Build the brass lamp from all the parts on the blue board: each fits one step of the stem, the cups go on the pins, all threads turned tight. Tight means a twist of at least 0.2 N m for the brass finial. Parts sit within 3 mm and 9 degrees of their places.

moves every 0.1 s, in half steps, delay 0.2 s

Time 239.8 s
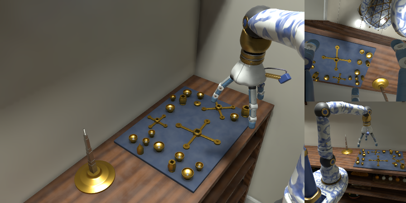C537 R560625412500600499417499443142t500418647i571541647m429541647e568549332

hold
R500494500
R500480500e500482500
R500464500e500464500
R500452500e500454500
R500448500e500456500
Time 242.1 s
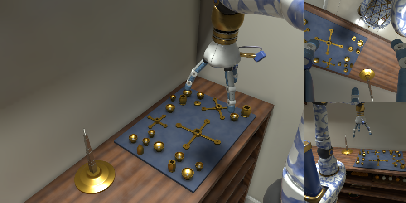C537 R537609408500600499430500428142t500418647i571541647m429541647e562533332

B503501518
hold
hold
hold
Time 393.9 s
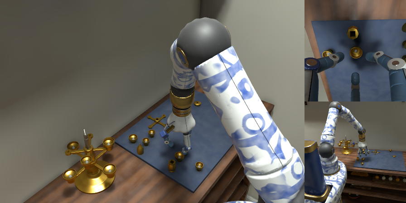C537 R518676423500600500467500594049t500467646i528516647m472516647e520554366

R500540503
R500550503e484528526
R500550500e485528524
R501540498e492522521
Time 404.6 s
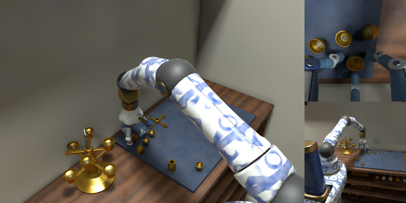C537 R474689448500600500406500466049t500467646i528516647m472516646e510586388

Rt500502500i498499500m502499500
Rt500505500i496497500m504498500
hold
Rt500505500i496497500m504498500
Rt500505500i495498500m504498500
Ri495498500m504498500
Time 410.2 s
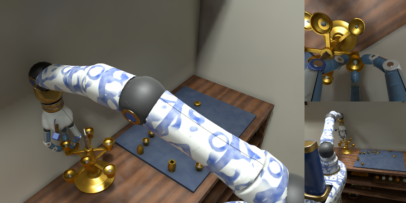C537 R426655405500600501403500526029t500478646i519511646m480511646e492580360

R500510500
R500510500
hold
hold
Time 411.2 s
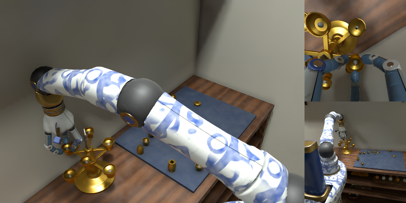C537 R426658405500600501403500526029t500478646i519511646m480511646e491581359

hold
Rt500503499i496497498m505498498
Rt500499500i499500500m501500500
Ri501500500m499500500
Rt500498500i501501500m498500500
Rt500498500i502501500m498501500
Rt500497500i502501500m498501500
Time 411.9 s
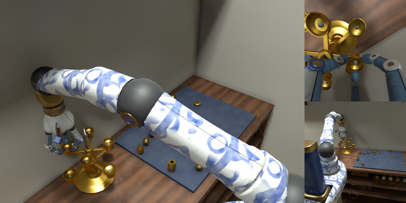C537 R426658405500600501403500526032t500477646i520512647m479512646e491581359

Rt500498500
Rt500498500i502501500
Ri502501500m499501500
Rt500499500
hold
Rt500499501i501500500
hold
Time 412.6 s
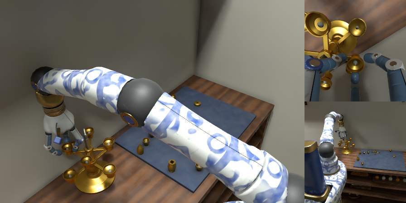C537 R426658405500600501403500526039t500473646i524514647m476514646e491581359

R500486500t500499500i501500500m499501500
R501462498t500499500
R514446480
R530442450
R548456421
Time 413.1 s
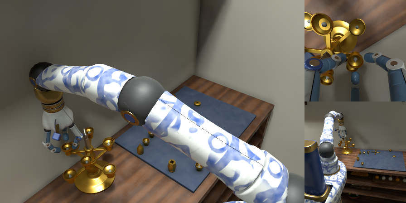C537 R426654405500600501403500526041t500471647i525514647m475515646e492580359

R565476404
R583496410
R601510434
R612522474497502498500
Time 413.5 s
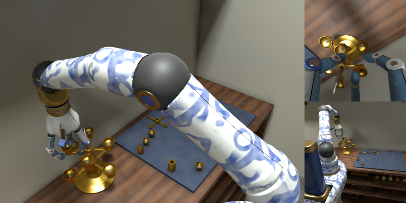C537 R438646388500600501403499526042t500471647i525514647m475515646e501561347

R617530514
R618536544
R618536559500502497500
R615536562e528490522
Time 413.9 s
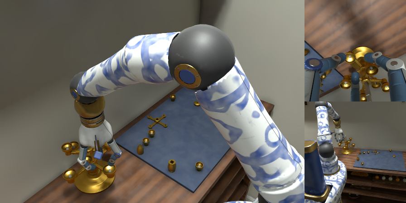C537 R461651385500600501404499526042t500471647i525514647m475515646e515548342

R614536564
R613536562
R613536562
R608542559
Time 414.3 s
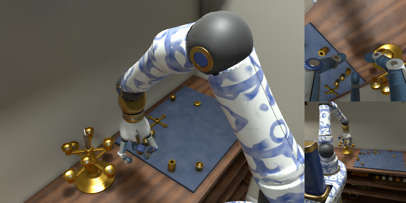C537 R485659398500600500404500527042t500471647i525514647m475515646e523545347

R597550554
R572552541501502498500
R541548522
R517534507
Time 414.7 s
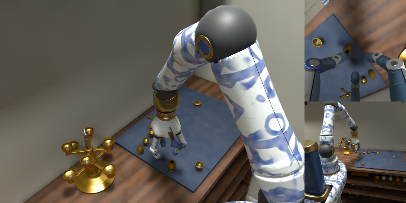C537 R507669410500600500404500527042t500471647i525514647m475515646e527546357

R503514502500500500500
R500502500
hold
hold
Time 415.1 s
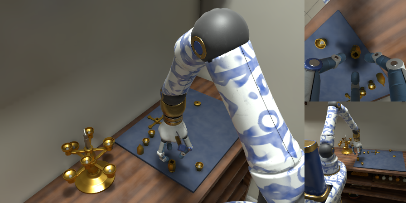C537 R510675412500600500404500528042t500471647i525514647m475515646e526549363

hold
R500522500
R498542499500502500500
R498552499
R501550498
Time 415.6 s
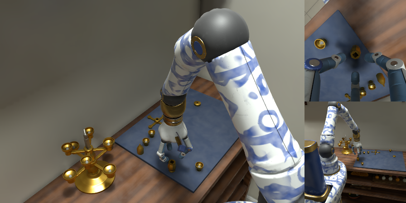C537 R510676412500600500404500528042t500471647i525514647m475515646e526550364

R501542498
R500532500
R500516500
hold
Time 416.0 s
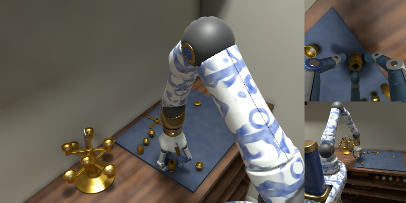C537 R510687412500600500404500529042t500471647i525514647m475515646e522556370

hold
hold
R500500500t500503500i497499500m502499500
Rt500505500i495497500m503498500
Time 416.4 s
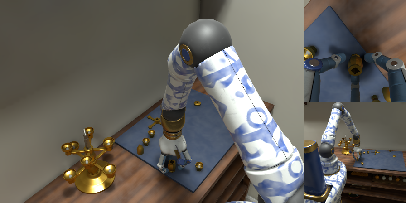C537 R510689412500600500404500529042t500471647i525514647m475515646e522557371

Rt500505500m503498500
Rt500505500i495497500m503498500
Rt500505500i495497500m503498500
Rt500505500i495497500m503498500
Rt500505500i499500500m503498501
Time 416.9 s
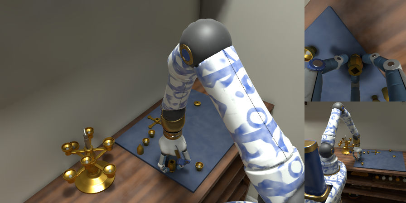C537 R510689412500600500404500529032t500477647i520512647m478513646e522557371

Rt500500499m504498501
Rt500502499i497498499m501500500
Rt500508497i489493495m508495496
Rt500513495i483490491m513492492
Rm514492492
Ri485490492
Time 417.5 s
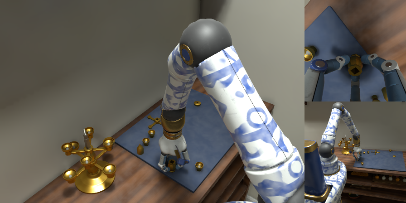C537 R510689412500600500404500529026t500480647i517510647m481511647e522557371

hold
Rt500512495
Rm512492494
hold
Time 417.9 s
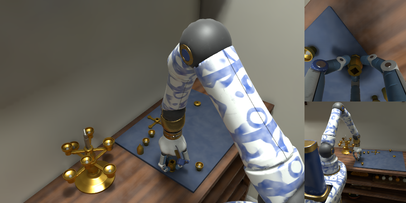C537 R510689412500600500404500529024t500481647i516510647m482511646e522557371

R500496500
R500476500
R496452499
R477428498e503468451
R452410498t500513494i485489492m514492493
R427408495t500515493i484488490m516491491
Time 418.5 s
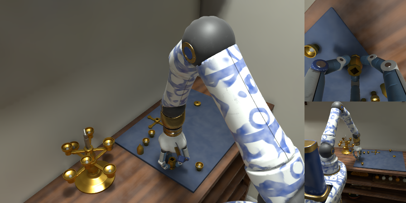C537 R510684412500600500404500529024t500481647i516510646m482511646e523554368

R413412495498498499500t500516492i482487489m517490490
R403418495t500517492i481486488m518489490
R399420495498498499500
R400422493
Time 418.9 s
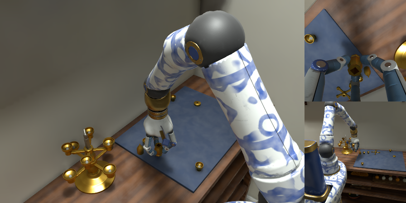C537 R496666411500600500404500528023t500481647i516510647m482511646e523548357

R400422493
R400422493498498499500
R400422493
R399422495
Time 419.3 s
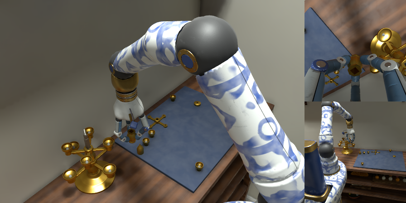C537 R475649410501600499404502527023t500481647i516510647m483511646e519549353

R401426494
R410444495500498500500
R422464496
R448494498m517488490
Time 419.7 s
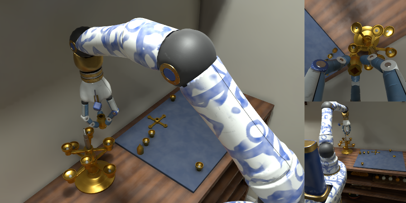C537 R457634408502600499404503527023t500481647i516510647m483511646e510555354

R474518499499500502500
R492518501
R499506502
hold
